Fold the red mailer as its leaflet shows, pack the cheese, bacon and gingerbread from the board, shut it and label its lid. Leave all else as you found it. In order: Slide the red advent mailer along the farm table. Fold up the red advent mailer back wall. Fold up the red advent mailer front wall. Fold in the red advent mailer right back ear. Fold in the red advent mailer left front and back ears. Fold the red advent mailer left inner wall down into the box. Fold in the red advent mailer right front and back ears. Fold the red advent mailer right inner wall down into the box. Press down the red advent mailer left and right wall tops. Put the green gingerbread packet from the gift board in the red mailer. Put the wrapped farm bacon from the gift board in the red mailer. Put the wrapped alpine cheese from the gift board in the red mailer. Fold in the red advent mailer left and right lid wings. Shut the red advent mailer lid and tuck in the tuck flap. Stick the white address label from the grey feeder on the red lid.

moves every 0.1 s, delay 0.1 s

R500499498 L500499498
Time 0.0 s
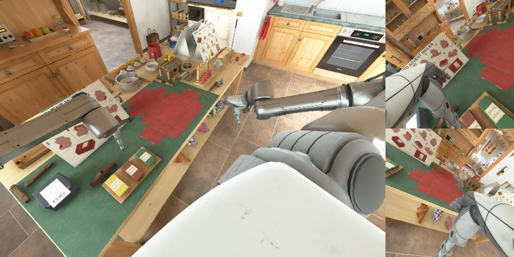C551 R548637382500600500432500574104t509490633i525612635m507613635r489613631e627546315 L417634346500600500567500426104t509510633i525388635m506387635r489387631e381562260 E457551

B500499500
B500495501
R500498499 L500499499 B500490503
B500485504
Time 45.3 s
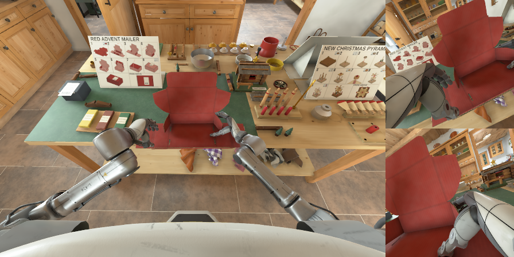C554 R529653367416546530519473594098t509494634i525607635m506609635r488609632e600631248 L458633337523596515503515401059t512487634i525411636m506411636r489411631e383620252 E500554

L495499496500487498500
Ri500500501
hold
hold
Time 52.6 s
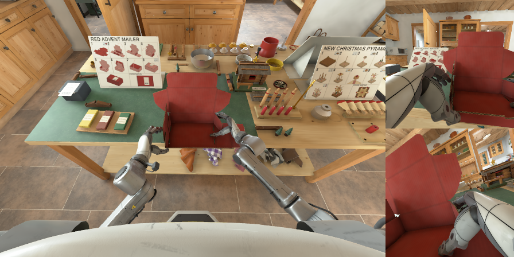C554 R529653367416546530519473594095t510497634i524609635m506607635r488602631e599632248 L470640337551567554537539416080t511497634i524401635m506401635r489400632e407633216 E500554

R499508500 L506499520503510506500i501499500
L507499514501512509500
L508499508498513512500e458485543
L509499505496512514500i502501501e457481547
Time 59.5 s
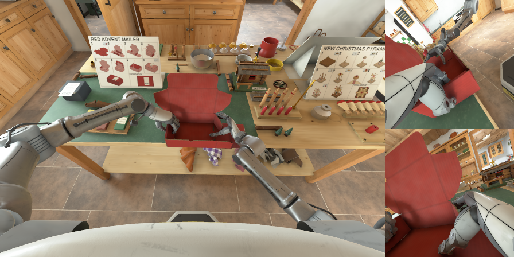C554 R529653367416546531519472594094t510498634i524610635m506607635r488602631e599632248 L472652358512599500401512503018t516464631i524430633m506429633r489428631e383589301 E500554

L496513498499500491500t502477491
L497513498499500491500t501478492i499515496r500506498
L497513498499500492500t501479492
L497512498499500493500t501480492
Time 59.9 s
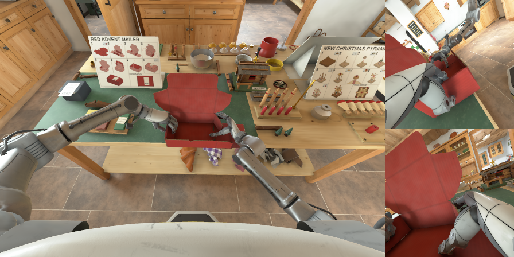C554 R529653367416546531519472594094t510498634i524610635m506607635r488602631e599632248 L471653358526597500403526504018t517460630i524427634m506426634r489426632e381592297 E500554

L498511498499499496500t501481493r500506498
L500511498t501482493
L501511499499500505500t501482493
L502512499499500511500t501482493e503492511
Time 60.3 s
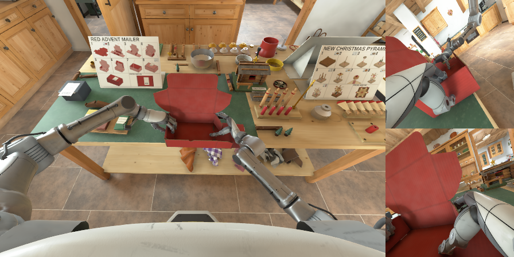C554 R529653367416546531519472594094t510498634i524610635m506607635r488602631e599632248 L470653358531595500405531504017t517459629i525427635m507426634r489426632e381594295 E500554

L503513499499499516500t501482493
L503513499499499518500t501482493r500505499
L503513499499499518500t501481493
L502514499499499518500t501481492
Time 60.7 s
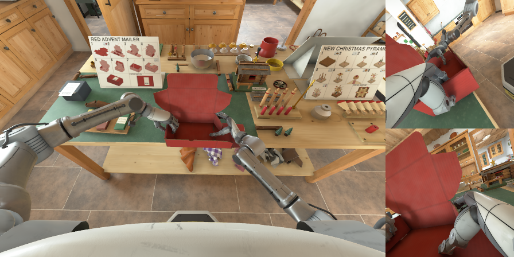C554 R529653367416545531519472594093t510499634i524610635m506607635r488602631e599632248 L471653358511599500401511504018t517461630i525427634m506427633r489427631e382589301 E500554

L501514499500499513500t501480492
Lt501479491r500504499
L497514499499500503500t501478491r500504499
Lt501477491
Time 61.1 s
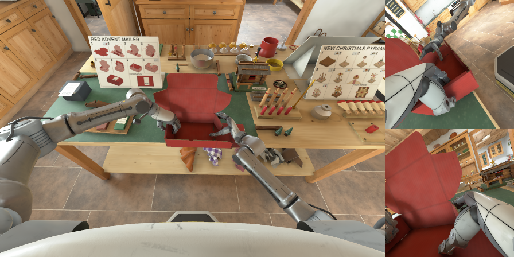C554 R528653367416545531519472594093t510499634i524610635m506607635r488602631e598632248 L471653358499600501400499503019t517463631i524429634m506428633r489428631e384586305 E500554

Lt501477491
Lt501477491
L496515499499499498500t501477491
L495515500499499492500t501477491
L494515500498500488500t501477491
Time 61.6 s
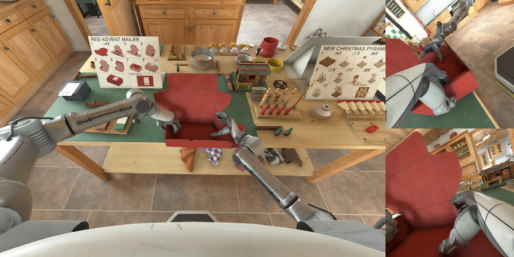C554 R528653367416545531519472594093t510499634i524610635m506607635r488602631e598632248 L471653358501600501400501504018t517463631i524429634m506428633r489429631e383586304 E500554

L494515499498500486500t501478491
L495516499499499486500t501478492
L496516499499499487500t501479492
L498515499499500496500t501480492r500505499
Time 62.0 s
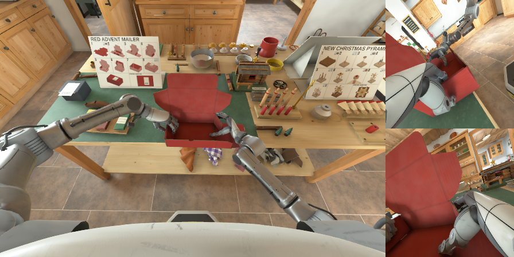C554 R529653367416545531519472594093t510498634i524610635m506607635r488602631e599632248 L471653358521598500402521504018t517460630i525427634m506426634r489427631e381590298 E500554

L501513499499500507500t501481493
L502513499499499515500t501481493e504489513
L502513499499499517500t501481493
L502513499499499517500t501481492
